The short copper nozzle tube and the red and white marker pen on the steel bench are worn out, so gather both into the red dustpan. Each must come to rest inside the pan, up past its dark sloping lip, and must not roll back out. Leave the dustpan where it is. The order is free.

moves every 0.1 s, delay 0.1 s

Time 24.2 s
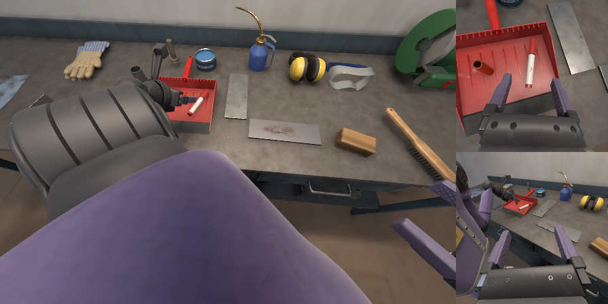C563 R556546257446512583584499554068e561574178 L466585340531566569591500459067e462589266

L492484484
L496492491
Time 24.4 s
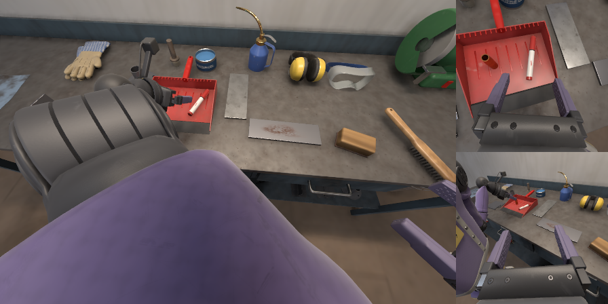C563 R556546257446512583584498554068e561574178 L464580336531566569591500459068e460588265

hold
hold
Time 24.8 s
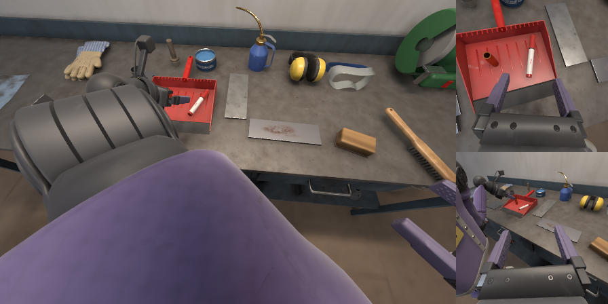C563 R556546257446512584584499554068e561574178 L463579334531566569591500459068e459588264

hold
hold
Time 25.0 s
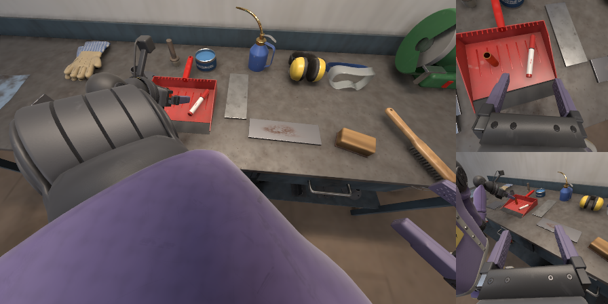C563 R556546257446512584584498554068e561574178 L463579334531566569591500459068e459588264

hold
hold
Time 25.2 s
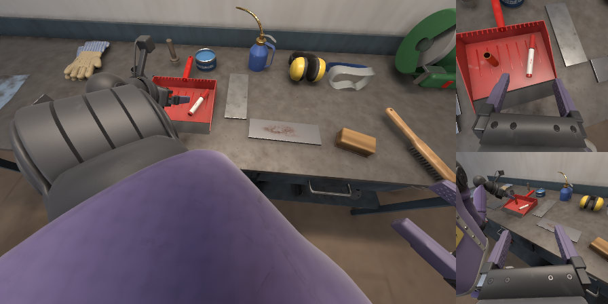C563 R556546257446512584584498554068e561574178 L463579334531566569591500459068e459588264

hold
hold
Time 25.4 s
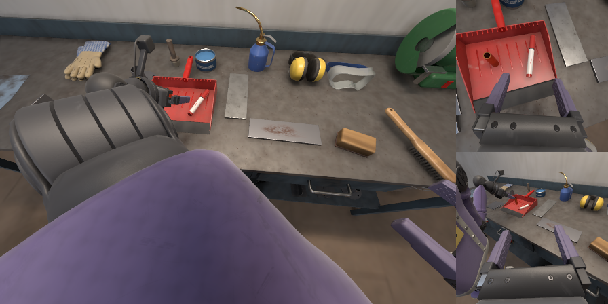C563 R556546257446512584584499554068e561574178 L463579334531566569591500459068e459588264

hold
hold
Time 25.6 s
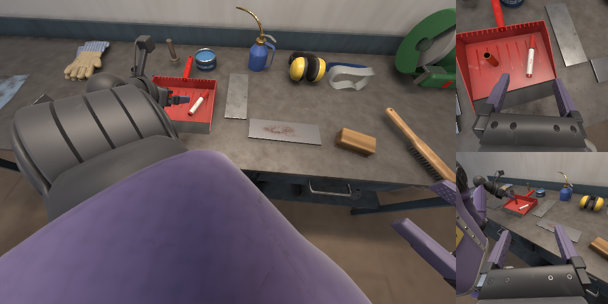C563 R556546257446512584584498554068e561574178 L463579334531566569591500459068e459588264

hold
hold
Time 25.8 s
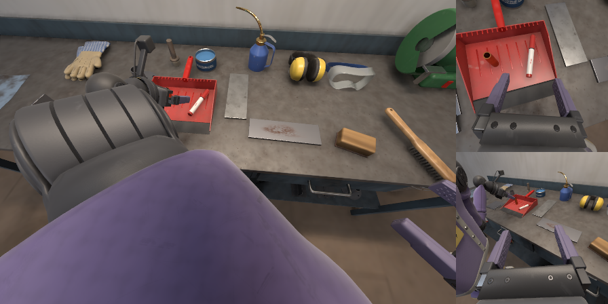C563 R556546257446512584584498554068e561574178 L463579334531566569591500459068e459588264

done
